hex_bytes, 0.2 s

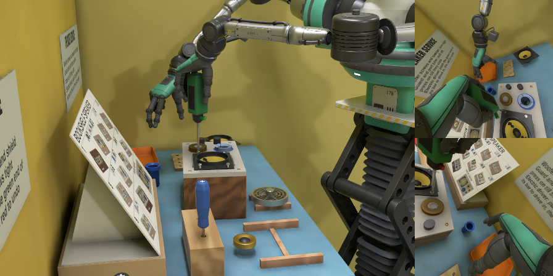R -130 404 1497, -1 100 0, -69 0 -72, 96, tips 15 -12 123, 23 104 125, 7 106 126, -10 40 66, -22 39 59. L -28 299 1326, 0 100 2, 61 1 -79, 36, tips 16 -21 124, 21 -72 125, 4 -72 125, -12 -69 122, -28 -66 109. Base. Camera 593, 0 30 96, 100 2 0

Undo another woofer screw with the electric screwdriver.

8008008008008008000008008008008008008008008008008008008008008008008028077F3800800800C95800800800800800800800800800800800800800800800800800800
